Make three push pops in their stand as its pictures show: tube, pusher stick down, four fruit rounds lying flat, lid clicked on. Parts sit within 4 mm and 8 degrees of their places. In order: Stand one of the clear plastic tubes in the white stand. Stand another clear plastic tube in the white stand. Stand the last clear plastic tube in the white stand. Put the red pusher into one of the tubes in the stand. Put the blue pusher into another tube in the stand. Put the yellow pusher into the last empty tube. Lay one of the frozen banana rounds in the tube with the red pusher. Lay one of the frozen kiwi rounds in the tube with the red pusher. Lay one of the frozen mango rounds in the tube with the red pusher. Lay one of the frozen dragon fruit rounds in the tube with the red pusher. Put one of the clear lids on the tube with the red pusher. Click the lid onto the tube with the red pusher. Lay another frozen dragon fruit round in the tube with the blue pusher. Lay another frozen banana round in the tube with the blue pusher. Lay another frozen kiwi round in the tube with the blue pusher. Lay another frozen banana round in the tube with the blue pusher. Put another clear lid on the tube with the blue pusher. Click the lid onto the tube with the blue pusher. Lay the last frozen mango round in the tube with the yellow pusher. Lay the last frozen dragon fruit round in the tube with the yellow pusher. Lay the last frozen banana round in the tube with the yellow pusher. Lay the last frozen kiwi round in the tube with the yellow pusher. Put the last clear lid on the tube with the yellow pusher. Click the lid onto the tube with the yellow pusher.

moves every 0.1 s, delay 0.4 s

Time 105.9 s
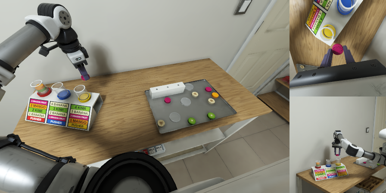C549 R432587354501600500439501579035e413550269 E485549

R443499497
R444500497
R446503497
R450506497
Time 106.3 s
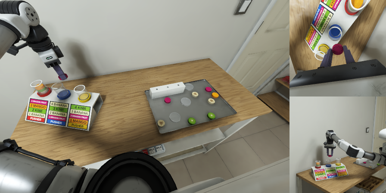C549 R408585353501600500439501579035e411551266 E485549

R462509498
R477511499
R490508500
R497503501
